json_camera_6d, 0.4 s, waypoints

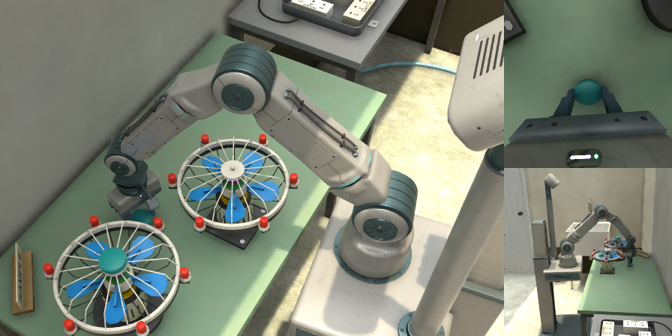R -259 114 1432, 0 64 77, -73 53 -43, 50. Base. Camera 1199, 0 -64 -77
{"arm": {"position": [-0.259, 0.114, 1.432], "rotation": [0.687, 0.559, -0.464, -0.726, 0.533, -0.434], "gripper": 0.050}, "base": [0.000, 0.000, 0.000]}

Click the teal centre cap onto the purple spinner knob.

{"arm": {"position": [-0.249, 0.064, 1.372], "rotation": [0.687, 0.559, -0.464, -0.726, 0.532, -0.435], "gripper": 0.040}, "base": [0.000, 0.000, 0.000]}
